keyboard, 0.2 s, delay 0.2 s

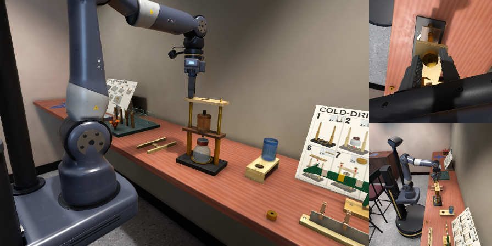R 30 92 746, 0 100 0, 14 0 99, 30. Base. Camera 360, 1 27 96, 100 -4 0

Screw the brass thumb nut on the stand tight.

> a1 r1 x8
